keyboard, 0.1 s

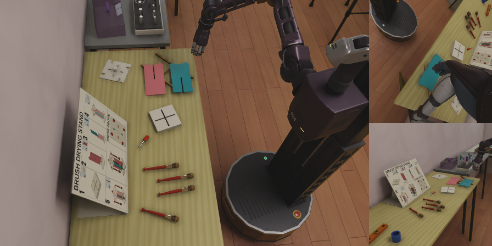R 130 1066 1117, -14 84 53, -11 52 -85, 81, tips 13 -17 100, 18 96 100, 3 97 102, -11 97 98, -24 94 81. Base. Camera 1240, 4 84 53, 100 -5 0

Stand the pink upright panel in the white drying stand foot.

> a4 f8 s2 k2 e4 j1
